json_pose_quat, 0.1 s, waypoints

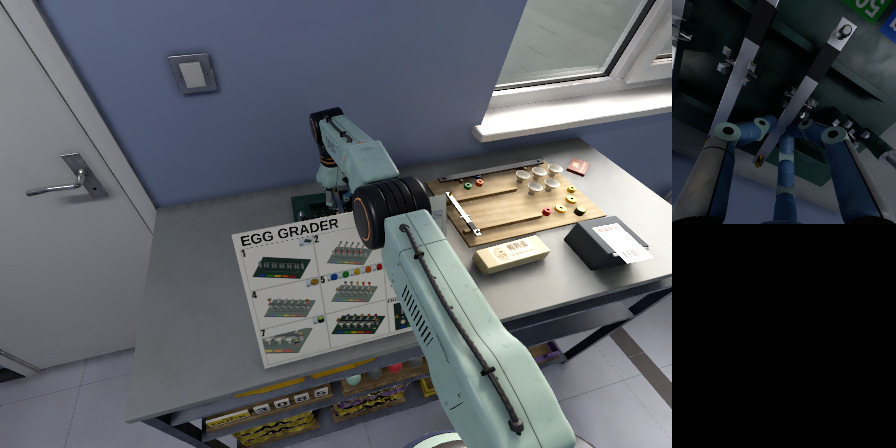R 698 12 44, -4 -8 -100, 7 99 -8, 8, tips 0 -18 147, 7 7 144, -6 7 144. Base. Head -15 48. Camera 45 190 704, 65 -17 -74, -26 -97 0
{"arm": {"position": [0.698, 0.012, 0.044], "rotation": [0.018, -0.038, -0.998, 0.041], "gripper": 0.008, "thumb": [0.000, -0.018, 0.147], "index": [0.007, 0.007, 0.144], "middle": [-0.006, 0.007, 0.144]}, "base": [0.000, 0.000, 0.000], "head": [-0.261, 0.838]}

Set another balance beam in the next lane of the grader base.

{"arm": {"position": [0.698, 0.012, 0.045], "gripper": 0.000, "thumb": [0.000, -0.017, 0.147], "index": [0.006, 0.007, 0.144], "middle": [-0.005, 0.007, 0.144]}, "head": [-0.265, 0.827]}
